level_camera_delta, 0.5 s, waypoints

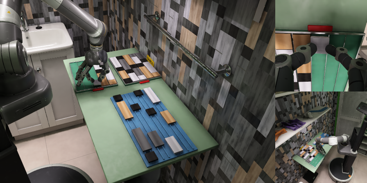R -197 760 1075, -7 100 -3, -94 -8 -34, 17, tips 0 -21 176, 30 99 175, 0 19 178, -30 95 176. Base. Camera 818, 2 62 79, 100 -3 0

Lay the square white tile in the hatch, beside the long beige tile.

R496501504500501501485t500512495i500500500m500482492r500500500 B500500500
